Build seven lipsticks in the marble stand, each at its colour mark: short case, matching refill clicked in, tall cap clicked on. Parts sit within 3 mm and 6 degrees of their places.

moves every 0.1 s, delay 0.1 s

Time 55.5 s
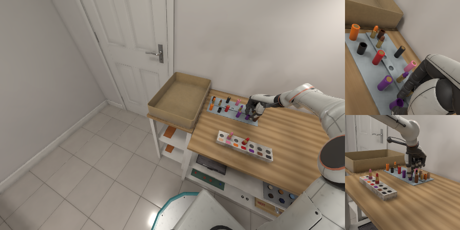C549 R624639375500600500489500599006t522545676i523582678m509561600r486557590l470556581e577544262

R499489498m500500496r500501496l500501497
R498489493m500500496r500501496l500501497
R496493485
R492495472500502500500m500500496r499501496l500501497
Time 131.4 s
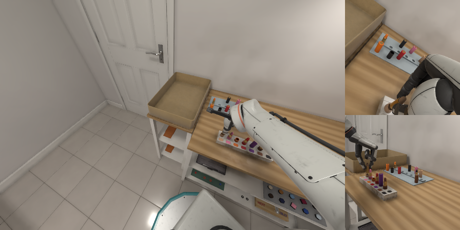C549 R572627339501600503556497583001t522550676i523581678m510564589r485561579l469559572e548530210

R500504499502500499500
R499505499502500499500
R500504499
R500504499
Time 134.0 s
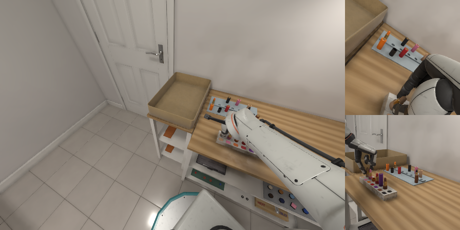C549 R572634339503600505556494583002t521550676i522582678m510564589r485561579l469559572e548530211

Rt500498500i500501500
Rt500498500i499502500
Rt500494500i499506499m500499502r500499502l500499502
Rt501489500i499513499m500501505r500500505
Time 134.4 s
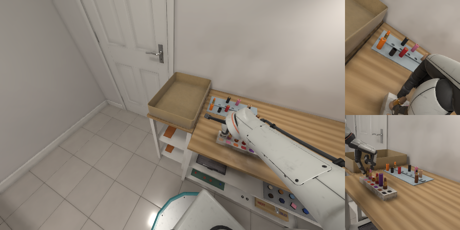C549 R572634339503600505556494583006t521547676i522584678m510564589r485561579l469559572e548530211

R500499499t500488500i499514500m499499506r500497508l501497507
R500494499t500492500i499509500m499496507r500499504l501499504
R501487499m499498509r501496506l501498507
R501477500m500501506r500498507l501499506
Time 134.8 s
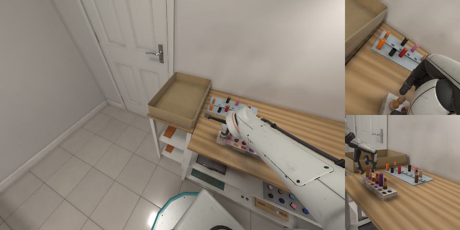C549 R572632339503600505556494583023t521535676i521598678m509561597r485559586l469557578e548530211

R502471502m500502505
R510473509500497500500m500500503r500500503
R520481517499493500500m500500503r500500501l501500501
R527492524499489500500m500500503
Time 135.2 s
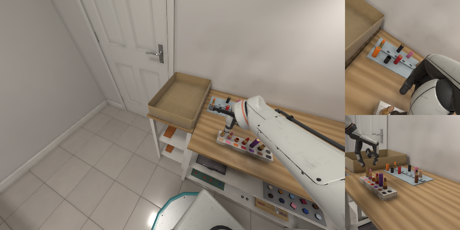C549 R575622341503600505553494584024t521535676i521599678m509561603r486557593l470556584e547531208

R531499528499486500500
R534502529500485500500
R535502529501486500500
R535503529501486500500
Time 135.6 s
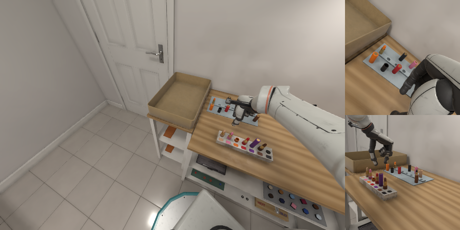C549 R588621353502600503535496594024t521535676i521599678m509561606r486557593l470556584e549529222

R536504530500485500500
R537505532500484500500
R537505533501483501500
R538505534501483501500
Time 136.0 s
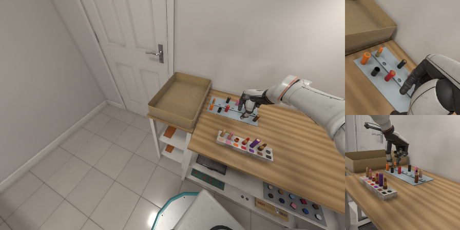C549 R603623367501600502511498599024t521535676i521599678m509561606r486557593l470556584e558532241

R538504533500484500500
R537504533500484500500
R536504532501484500500
R533504529501486500500
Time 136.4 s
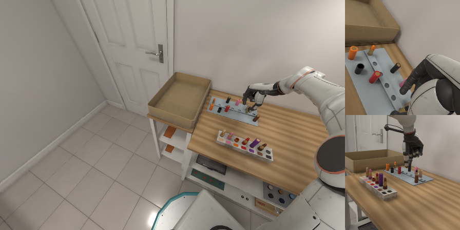C549 R619625382501600500486500599024t521535676i521599678m509561606r486557593l470556584e573542261

R530503525500489500500
R528503523500492500500
R519504516501496501500
R511504509
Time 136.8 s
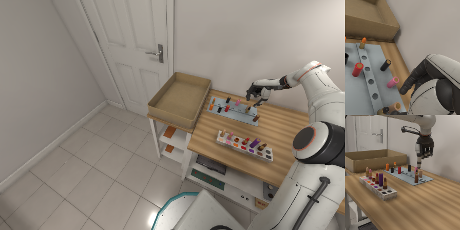C549 R630626391501600499471501596024t521535676i521599678m509561606r486557593l470556584e586559276

R505502503501500500500
hold
R500499499
hold
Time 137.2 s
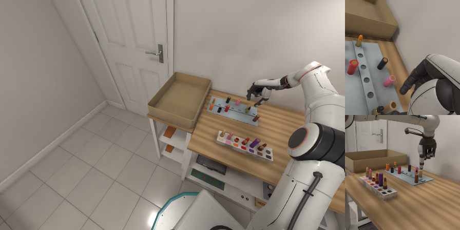C549 R633628394500600500470500595024t521535676i521599678m509561606r486557593l470556584e589564280

hold
hold
hold
R499498499
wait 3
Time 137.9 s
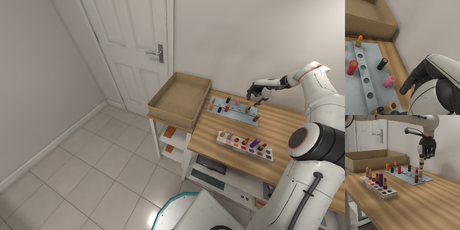C549 R633628394500600500470500595024t521535676i521599678m509561606r486557593l470556584e589564279

R500504498t500504500i500496500
R500510499
R500516499t500504500i500496500
R500518498t500503500i500496500
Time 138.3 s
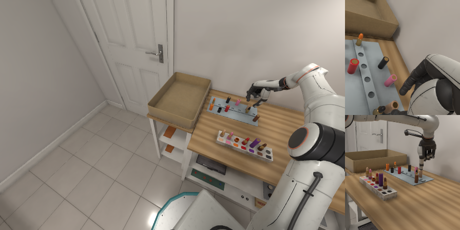C549 R633630394500600500470500595020t521537676i521596678m509561606r486557593l470556584e589564280

R500514498t500503500i500496500
R500508499t500503500i500496500
R500504499t500503500i500496500
Rt500504500i500496500
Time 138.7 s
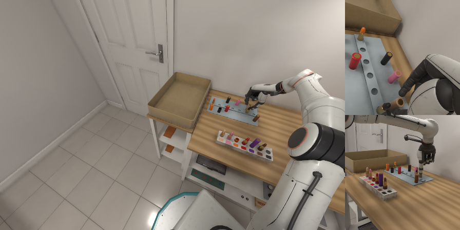C549 R633636394500600500470500595014t521541676i522592678m509561606r486557593l470556584e589564280

Ri500495500
Rt500503500i501495500
Rt500503500i501495500
Rt500504500i501495500
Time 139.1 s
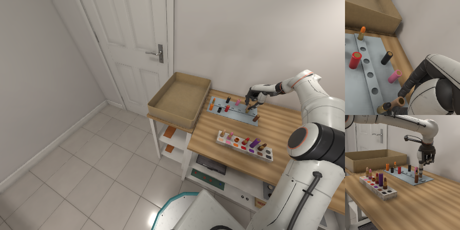C549 R633637394500600500470500595008t522545676i522587678m509562606r486557593l470556584e589564280

Rt500502499i500497499m500500499
Rt501507498i501492497m500500496r500501497l500500498
R500498499t501513496i502487495m500499495r500500496l501500496
R499492499t501515496i502487496m500500495r500500496
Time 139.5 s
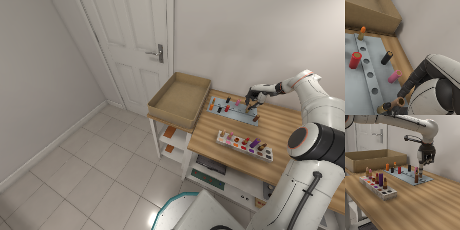C549 R633637394500600500470500595006t522545676i523584678m509562603r486557592l470556583e589564280

R499483498m500500495r500500496l501501496
R498469497500501499500m500500495r500500496l501501496
R496458496500503500500m500500496r500501496
R490453491500504500500i502487496m500500496r500501496l500501497
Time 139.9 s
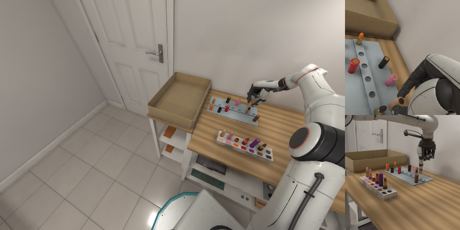C549 R632628394501600500471500596005t522547676i523584678m509562597r486557587l470557578e588563279

R485457484500505500500m500500496r500501496l500501497
R477466477500505500500
R471478472500505500500m500500496r500501497l500501497
R465491468500505500500
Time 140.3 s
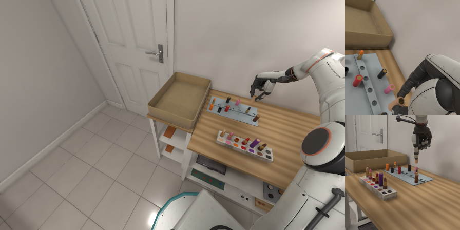C549 R625612387501600501478499598005t522547676i523584678m509562593r486558582l470558575e581551271

R463498465500506500500m500501497r499502498l500501498
R462501464500506501500
R461501463500505501500m500502498r499502499l500501499
R461501463499505500500
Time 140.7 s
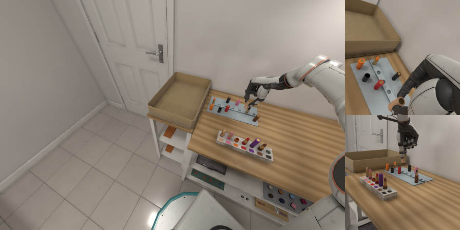C549 R609611373500600502487498599006t522547676i523584678m509563590r486559580l469559572e567537253

R460501463499506500500
R461501464499506500500
R461501463499505501500
R461501463499505501500
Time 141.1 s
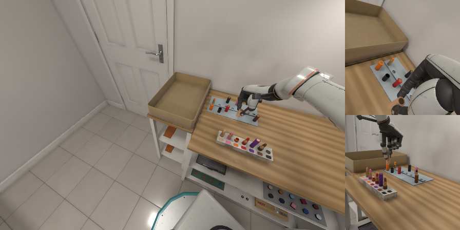C549 R592612357501600503497497600006t522547676i523584678m510564589r486560580l469560572e554530234

R462501464499505501500
R466502468499504500500
R471503473499503500500
R480504483
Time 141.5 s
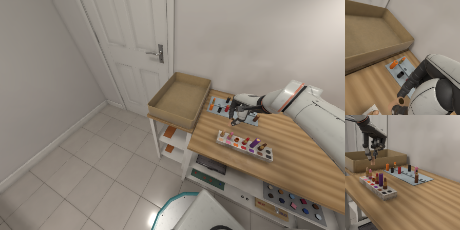C549 R576613343501600503504497600006t522547676i523584678m510564589r486560580l469560572e546530214

R490505491
R497504496
hold
hold
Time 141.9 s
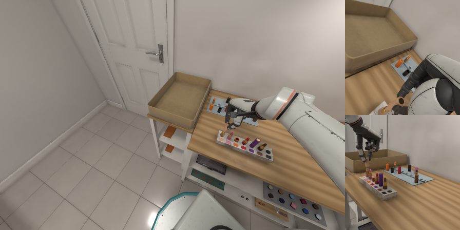C549 R572615339501600503505497600006t522547676i523584678m510564589r486560580l469560572e544531208

hold
hold
hold
R501500500t502514496r500501499
hold
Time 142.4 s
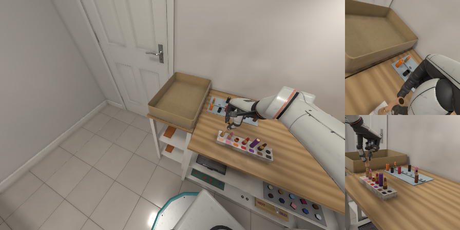C549 R572615339500600502504498600006t522547676i523584678m510564589r486560580l469560572e544531208

hold
hold
R500501498501500500500t502518495i502482494
R499502498t502519494i502481493
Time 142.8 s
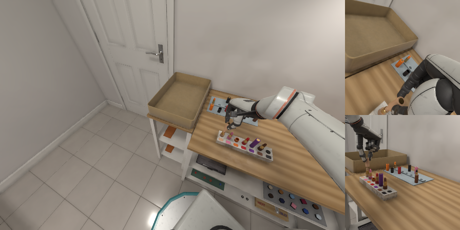C549 R572615339500600502504498600006t522547676i523584678m510564589r486561579l469560572e544531209

R499504498501500501500t502521494i503480493
R500507499
R501510499
R500511499
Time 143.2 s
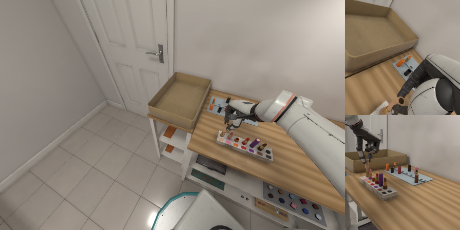C549 R571618339500600503504497600005t522548676i522584678m510564588r486561579l469560572e544531208

R500512499
R500512499
R501511499
R501510499
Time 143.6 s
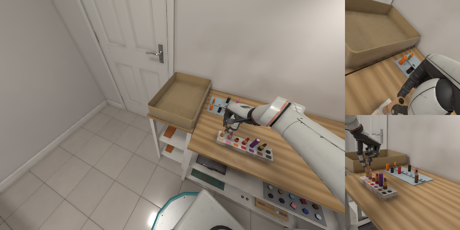C549 R571623339500600503504497600005t522548676i522584678m510564588r486561579l469560572e544531210

R500508499
R500507499
R500505499
R500504499
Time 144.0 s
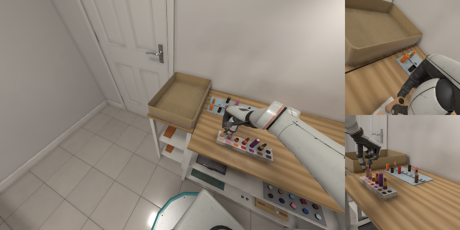C549 R571627339500600503504497600005t522548676i522584678m510564588r486561579l469560572e545530211

R500505499
R500506499
hold
R500505499500500500500
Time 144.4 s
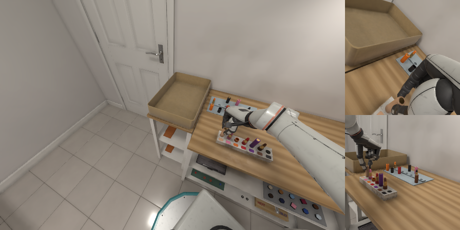C549 R571628339500600504505496600005t522548676i522584678m510564588r486561579l469560572e545530211

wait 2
R500502499t501515495i502485495
R500499499t501505499i501495499
R500499499t500499500i500501500
R500499499t500499500i500501500
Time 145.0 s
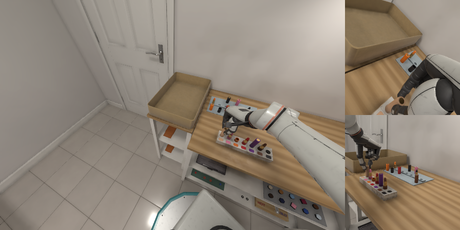C549 R571627339500600504505496600006t522547676i522584678m510564588r486561579l469560572e545530211

Rt500498500i500502500
Rt500498500i500502500
Rt500495500i499506500m500499502r500499502l500499502
Rt500490500i499511500m500500503
R501494499t499491500m499498510r500497509l501497507
